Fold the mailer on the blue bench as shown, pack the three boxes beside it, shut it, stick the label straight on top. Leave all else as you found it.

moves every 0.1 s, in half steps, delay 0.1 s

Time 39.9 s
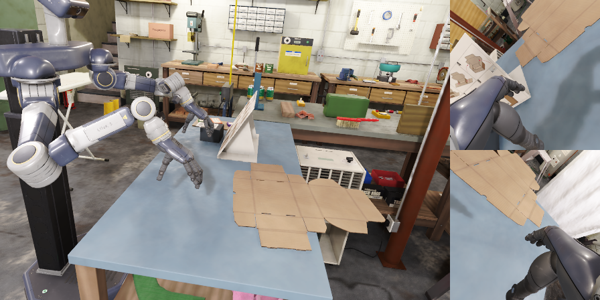C523 R472610442495600492600505497096t515488623i521604625m504606625r488607622l472603603e386588414 L475610553495599509400495503096t515512623i521397625m504393625r487393621l472397603e424577624

B499474501
B500482501
B500490500
hold
hold
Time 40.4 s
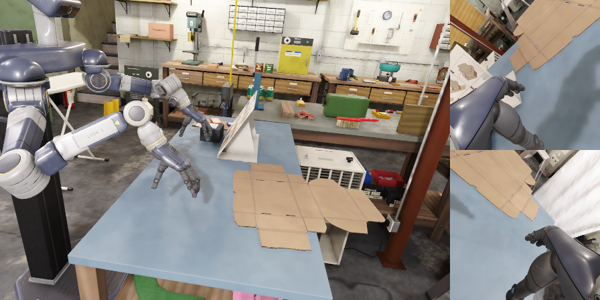C523 R471610432495600492600505497096t515488623i521604625m504606625r488607622l472603603e385588401 L474610543495599509400495502096t515512623i521397625m504393625r487393621l472397603e422577611

hold
hold
hold
hold
hold
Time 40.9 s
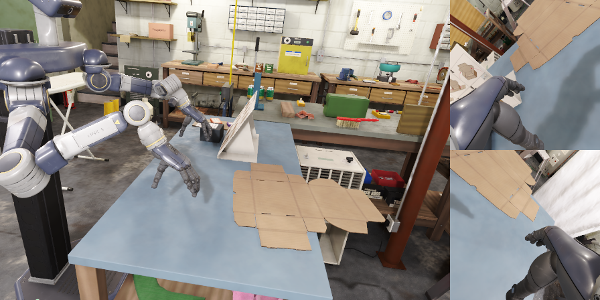C523 R471610432495599492600505497096t515488623i521604625m504606625r488607622l472603603e385588401 L474610543495599509400495503096t515512623i521396625m504393625r487393621l472397603e422577611

hold
hold
hold
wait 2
R517508502 L516508501
R538518502 L538518499
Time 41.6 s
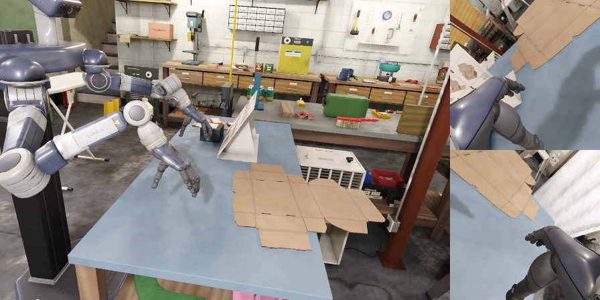C523 R471610432495600492600505497096t515488623i521604625m504606625r488607622l472603603e385588401 L474610543495599509400495503096t515512623i521396625m504393625r487393621l472397603e422577611

R558528501 L558528498
R572534503 L571534499
R578536503e551492530 L575538500e515504471
R577534501e551488532 L575538500e518502468
R577532501e552490538 L575534500e521504462
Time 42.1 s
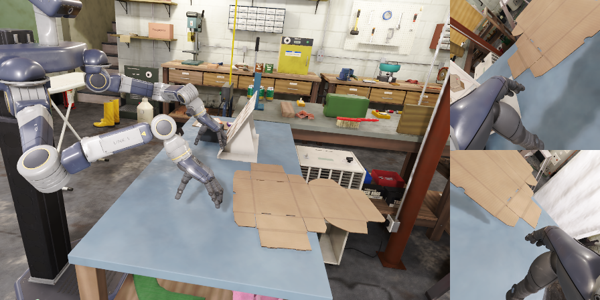C523 R490619433494599492600506497096t515488623i521604625m504606625r488607622l472603603e396588407 L493619543494599509400494502096t515512623i521396625m504393625r487393621l472397603e426579605

R578534503e555490544 L576534499e520504456
R578534503 L576536499e521502452
R572536503 L571538499
R551538503 L551540500500498497500
R530538503 L528540498
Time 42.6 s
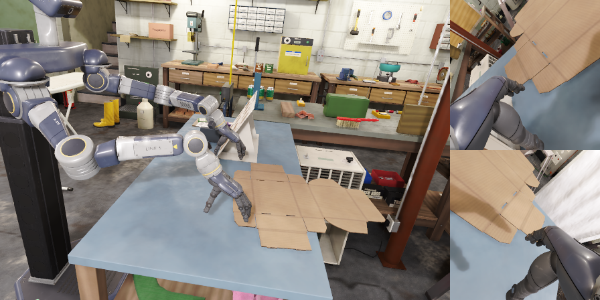C523 R511630433494599492600506497096t515488623i521604625m504606625r488607622l472603603e410584419 L513630542494599509400494502096t515512623i521396625m504393625r487393621l472397603e431580594

R513532504 L511534497
R502524504 L501524499
R496514502 L497512500
hold
R497498500
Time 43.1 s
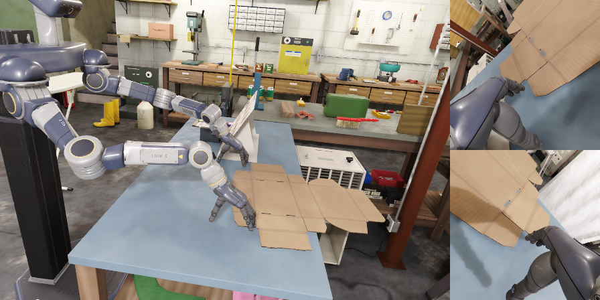C523 R514637434495599491600505497096t515488623i521604625m504606625r488607622l472603603e413586424 L516637541495599509400495502096t515512623i521396625m504393625r487393621l472397603e431583589

hold
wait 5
R497506503 L499506499
R499512504 L499514499
R499516504 L500518497
R499516507 L500516494
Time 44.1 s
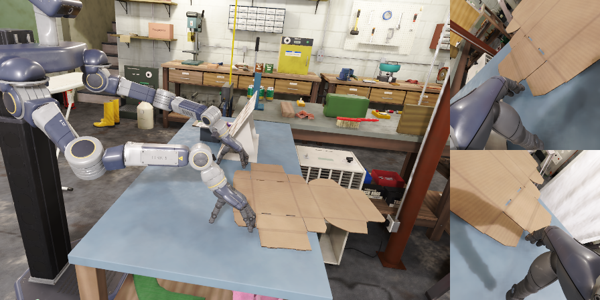C523 R514639434495599491600505497096t515488623i521604625m504606625r488607622l472603603e413587425 L516639541495599509400495501096t515512623i521396625m504393625r487393621l472397603e431584589

R498510511 L497510492
R496504513 L495506488
R496502510 L495504488m500500501
R495502506 L492504491i501498499m501501501
R486500501i501502499 L484504488i501497499
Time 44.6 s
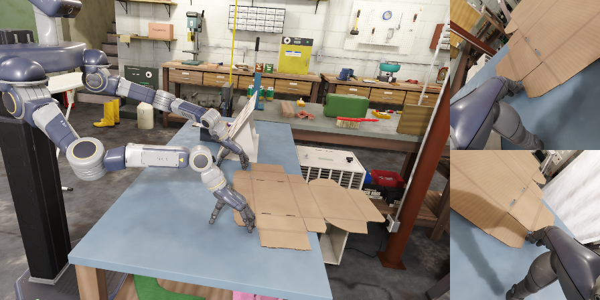C523 R514641436495599491600505497096t515488623i520604625m504607625r488607622l472603603e413588426 L516641539496600509400496501096t515512623i520396625m503392625r487393621l472397603e432585587

R474500493i502502499 L472504486i502497499m501502501
R461500492i502503499 L464504486499504504500m501503501e495504512
R452500494500502500500m500498500e467514468 L457504488i503498499m501504501e494502519
R443500498501504501500i503504499 L451504491500504503500m501506501
R439500499500504503500i503503499 L449504494500506503500
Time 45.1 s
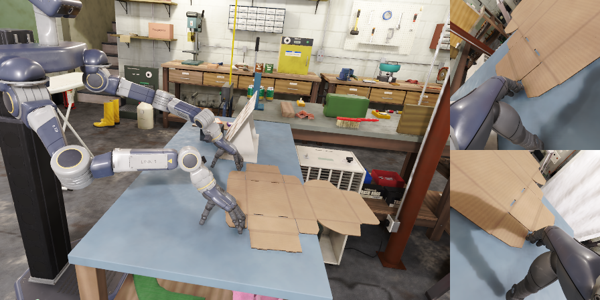C523 R505641434495600491600504495096t515488623i520606624m504607625r488607622l472603603e406592419 L509641536496600509400496502096t515512623i520395624m504391625r487393621l472397603e430586590

R438500504 L449504497499506504500i503497499m501506501
R437500505501502501500 L449504500497506503500m501505502
R435500507501504501500i502498501e458520478 L448504504500506503500
R434500511499506501500i501497501e459518482 L448504507500506503500i502497499
R434500514499506501500e461520487 L448504510499506504500i501497499m500505501
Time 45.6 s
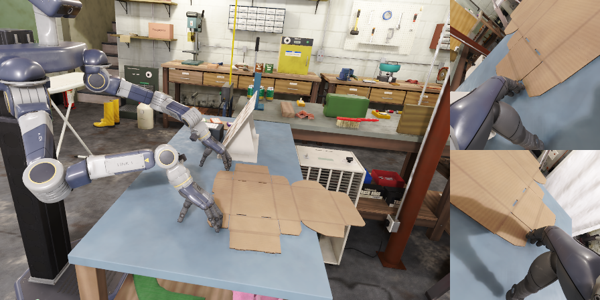C523 R488641435495600492600504491096t515488623i522609623m504606625r488607622l472603603e393599412 L496641537498600509400497507096t515512623i522395624m505393626r487393621l472397603e426589598

R436500512500504503500i501496501m500501500e458520490 L447504512499506504500e482506529
R437500511500504503500i500497501e460520491 L447504512500506506500
R440500511e461518495 L451504510502504504500
R452500508501502501500i500497501e470514497 L458506508500502503500i499501500m500505500
R468500506i500497501 L468504506i499502500
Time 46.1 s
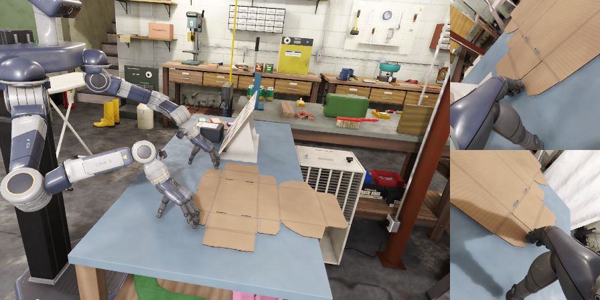C523 R471641439495600492599504487096t515488623i522607624m504607625r488607622l472603603e381605409 L484641539498600509401497511096t515512623i523391623m504394626r487393621l472397603e420591606

R483500504i500497501 L480504504i499502501m500504500
Li499502501
R500502500499500501500i499497501 Lm500502501
Lm500501501
Li500502501
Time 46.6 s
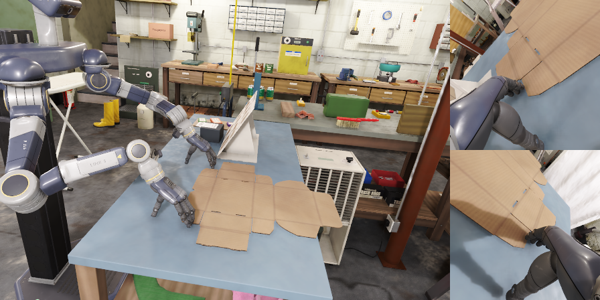C523 R468641439495600492599504487096t515488623i522605624m504607625r488607622l472603603e378606408 L481641540497600509401496512096t515512623i521393624m504396625r487393621l472397603e418592608

Ri499497501
Ri500496501 Li500501500m499500500
Ri500495501 Li500499500
Ri500494501 Li500499500
Ri500493502 Lm499500501
Ri499492502 L497504503500500503500m500499501
R497502500i499491503
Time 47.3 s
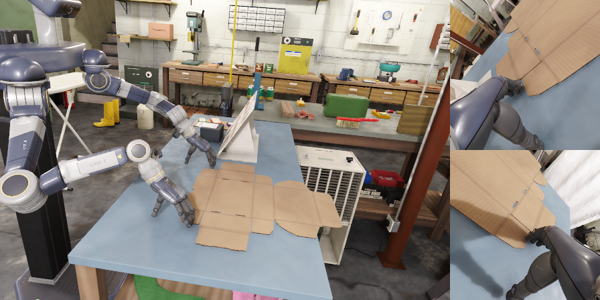C523 R468641439495600492599504487096t515488623i521604624m504607625r488607622l472603603e378606408 L481641540497600509401496512096t515512623i521394624m504395625r487393621l472397603e418592608

Ri499490502
Ri500489503
Ri500490502 Lm499498500
hold
hold
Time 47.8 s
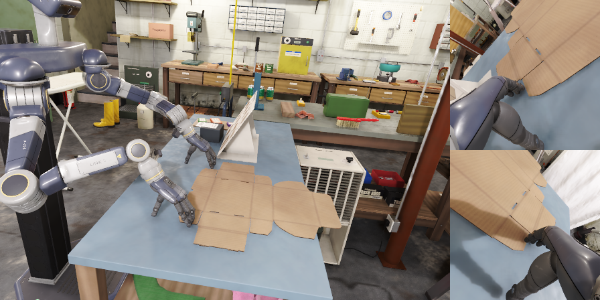C523 R468640439495600492599504487096t515488623i520599626m504607625r488607622l472603603e378606408 L481640540497600509401496512096t515512623i521395625m504395626r487393621l472397603e418592608

hold
Ri501494501 Lm500497500
Ri501494501
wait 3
Lm499496499
hold
hold
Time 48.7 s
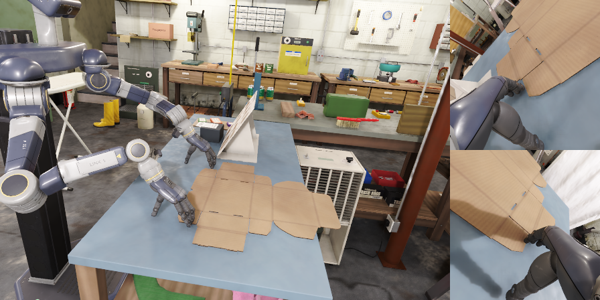C523 R468640439496600492599503487096t515488623i521597626m504607625r488607622l472603603e377606408 L481641540497600509401496512096t515512623i521395625m504394626r487393621l472397603e418592608

Lm500498500
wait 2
R486506504 L487504502
R472506504 L472504504m500499500
R451506507 L452502508m501502501
R435506509e457514497 L434502511m501504501
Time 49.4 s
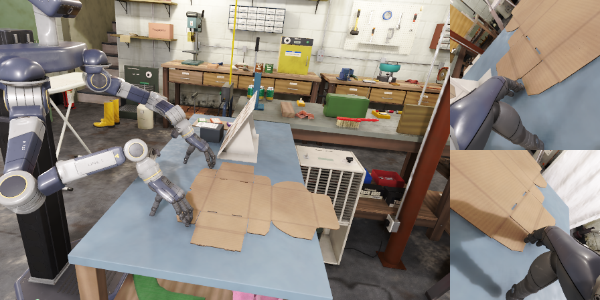C523 R466640439496600492599503487096t515488623i521598626m504607625r488607622l472603603e375607408 L478641540497600509401496512096t515512623i521395624m503389624r487393621l472397603e417593609

R427506510e450514499 L427502510m501505501e472508526
R426504511e449516503 L426502511m500505501e473506524
R428506511e448514504 L428502511m500505501
R433506509 L433502509m500505501
R447506509 L447502509m500505501
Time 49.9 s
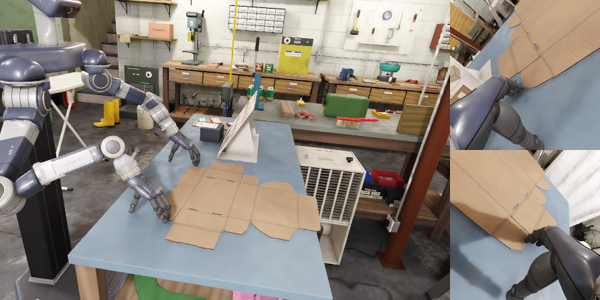C523 R447640442496600492599503487096t515488623i521597626m504607625r488607622l472603603e360612409 L460641543497600509401496512096t515512623i521395624m504391625r487393621l472397603e409596616

R462506506 L462502506
R479506503 L480502501m500504501
hold
L497502500
hold
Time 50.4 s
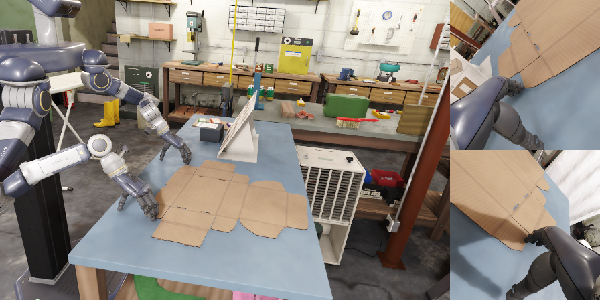C523 R439640444496600492599503487096t515488623i521597626m504607625r488607622l472603603e353614410 L452641544497600509401496512096t515512623i521395624m504394625r487393621l472397603e406598618

Li501498499
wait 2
Li501497499
R499502499 L497500500t500489501i500504500m500507500r500505500l500504502
R500494500 L499490501t500482501i500511500m500513500r500512500l500510505
R503482497 L504480501500502503500t500484501i500511500m500512500r500512500l500510505
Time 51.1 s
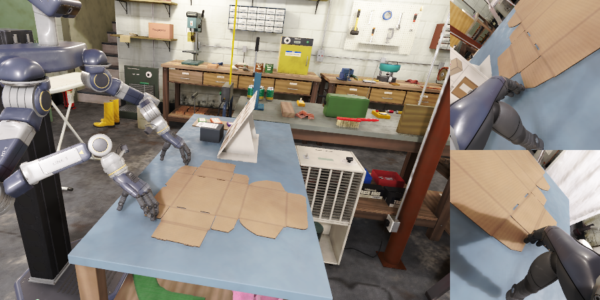C523 R439640444495600492599504487096t515488623i521595627m504607625r488607622l472603603e353613410 L452640544497600509401495512093t515507624i521399626m504398625r487396622l472400605e406598618

R508472488502502504500i500502500 L524472503499502504500t500486500i500508499m500512500r500512500l500511503
R514470481505504507500i500511498 L546472506496504507500t500493500i500509499m500512500r500512500l500511502e520474499
R521476473508506509500i500513497 L566478510495506512500t500494500i500512500m500512500r500512500l500507501e524470497
R526480467509508511500 L580484512495506512500t500498500i500501500m500499500r500506500l500501500e526474491
R529482464509508511500 L587488513494508513500t500487499i500503500m500501499r500504500l500501500e530476484
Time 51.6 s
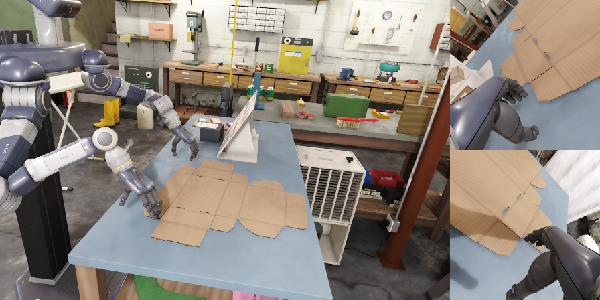C523 R443634439488599497598511484096t515488623i521603625m504607625r488607622l472603603e360610407 L464634546489599507402488516057t515489624i521417625m504417625r487416622l472416609e410592618

R532484464509508511500 L587488511495508512500t500497500i500504500m500504500r500503500l500503500e533476478
R546488469507506507500 L585492504496504507500t500492500i500507500m500505500l500503500e538482467
R562494475 L585496495497502503500t501480496i500514498m500509499e542482459
R575500479501502501500 L584500490t500498500i500502500m500501500e543482452
R581502481 L584502484t500508501i500498500e542484444
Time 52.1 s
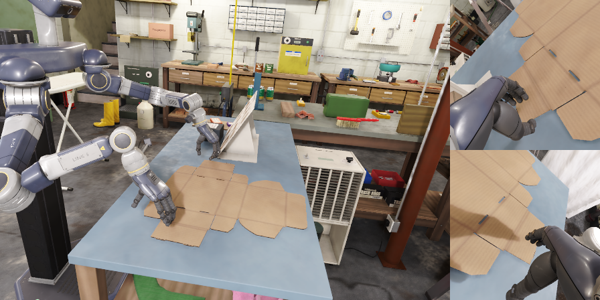C523 R457631430481598504596519480096t515488623i521605624m504607625r488607622l472603603e372603404 L488632546481598504404481521033t515473623i521426625m504422625r487420622l473418609e420586610

R583502483 L583504483m500498501e542482438
R581502484 L581502484
R577504483 L577504486
R567508485 L567510488
R545512492 L545514492
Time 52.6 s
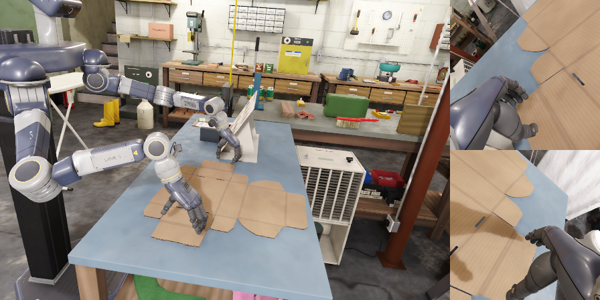C523 R480632425480598505596520479096t515488623i521605624m504607625r488607622l472603603e389595407 L511633541481598504404481521049t515486625i521421625m504421625r487420622l473418609e431581593

R522514496 L522516496
R507508498 L507508501
hold
hold
hold
